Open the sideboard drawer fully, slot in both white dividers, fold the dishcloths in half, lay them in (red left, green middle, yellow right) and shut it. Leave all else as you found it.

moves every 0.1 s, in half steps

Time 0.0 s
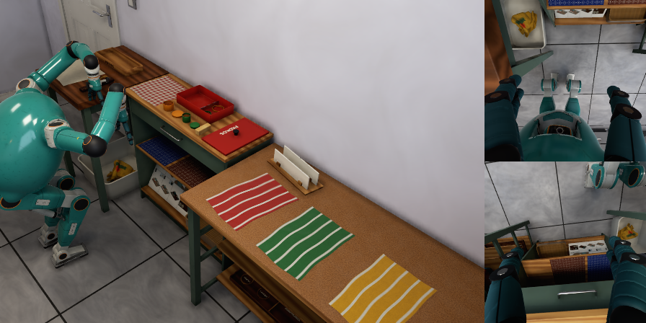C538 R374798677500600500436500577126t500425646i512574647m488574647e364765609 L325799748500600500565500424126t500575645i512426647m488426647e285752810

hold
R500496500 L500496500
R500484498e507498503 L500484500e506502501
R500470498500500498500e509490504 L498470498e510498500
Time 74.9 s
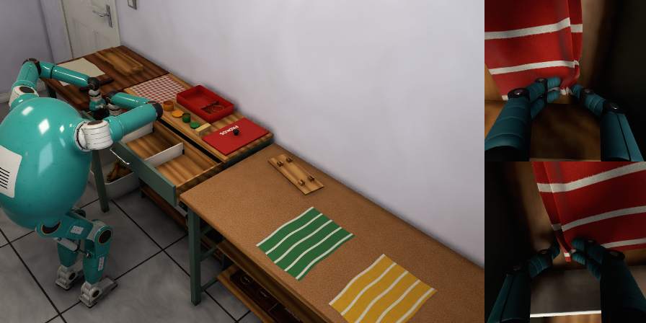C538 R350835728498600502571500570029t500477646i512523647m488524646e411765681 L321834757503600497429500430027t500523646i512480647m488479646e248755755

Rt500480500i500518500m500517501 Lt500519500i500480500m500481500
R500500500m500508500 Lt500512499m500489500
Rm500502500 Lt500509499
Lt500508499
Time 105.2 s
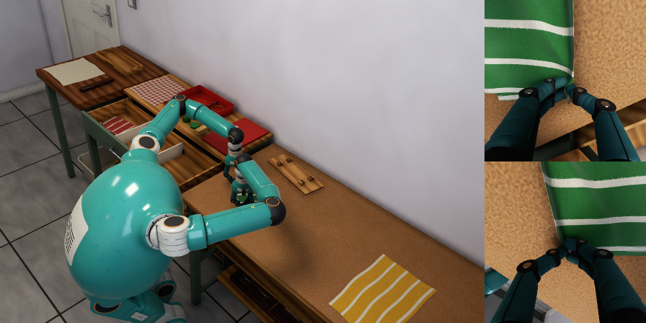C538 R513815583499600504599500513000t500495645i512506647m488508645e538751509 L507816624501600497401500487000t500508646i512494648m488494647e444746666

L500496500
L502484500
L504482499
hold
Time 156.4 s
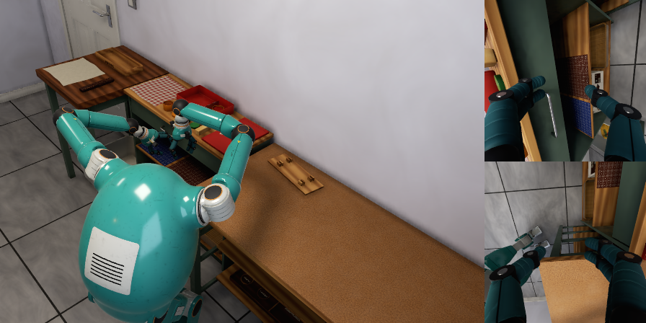C538 R447791635498600502571500570060t500461646i512538646m488538647e514737596 L421820685557575534435566462061t500539645i512462647m488461646e332745626

L487490484
L497496495
hold
hold
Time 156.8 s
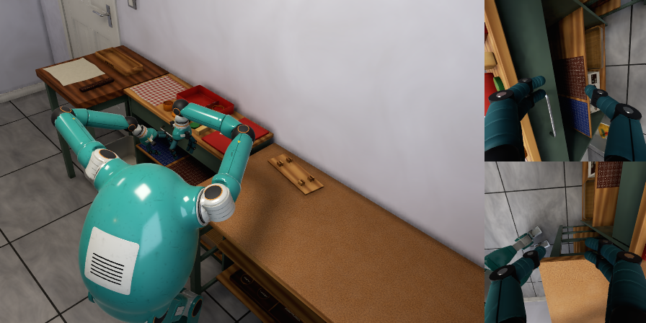C538 R447791635498600502571500570060t500461646i512538646m488538647e514737596 L420819684556576532434565462060t500539645i512462647m488462646e331744625

hold
hold
hold
hold
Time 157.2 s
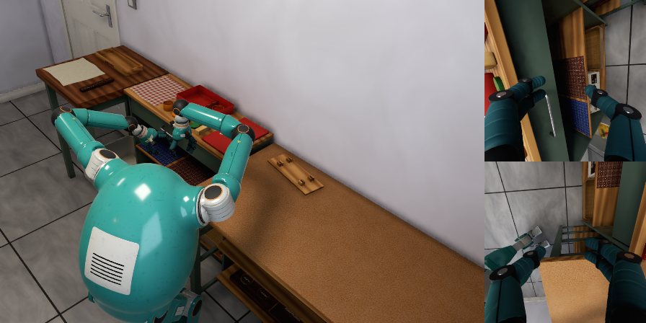C538 R447791635498600502571500570060t500461646i512538646m488538647e514737596 L420819684556576532434565462060t500539645i512462647m488462646e331744625

hold
hold
hold
hold
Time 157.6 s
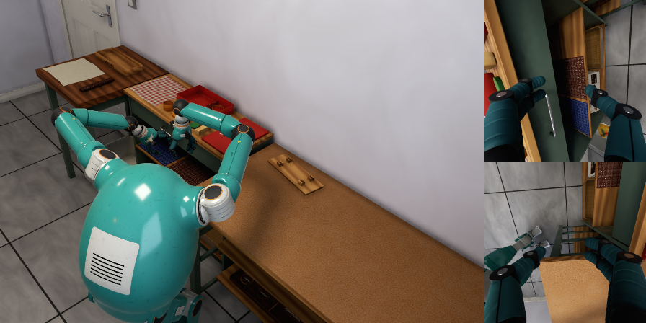C538 R447791635498600502571500570060t500461646i512538646m488538647e514737596 L420819684556576532434565462060t500539645i512462647m488462646e331744625

done
